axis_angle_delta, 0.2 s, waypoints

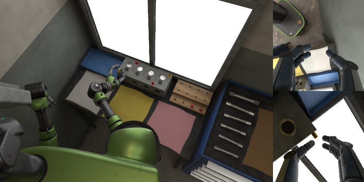R 679 -118 139, 92 -34 -20, 39 76 52, 18, tips 0 -18 146, 12 18 147, -12 16 146. L 468 269 214, 0 0 -100, 76 64 0, 40, tips 0 29 146, 12 -28 147, -12 -28 147. Base. Camera -28 -263 1247, 44 4 -90, -6 -100 -7

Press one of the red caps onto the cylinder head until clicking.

right position: -0.4 0.2 1.5; gripper: 1.8; thumb: 0.0 0.0 0.0; middle: 0.0 0.1 0.0
left position: 0.0 0.0 0.0; rotation: 0.93 0.38 -0.02 0.1; gripper: 4.0; thumb: 0.0 0.0 0.0; index: 0.0 0.0 0.0; middle: 0.0 0.0 0.0
base: 0.0 0.0 0.0
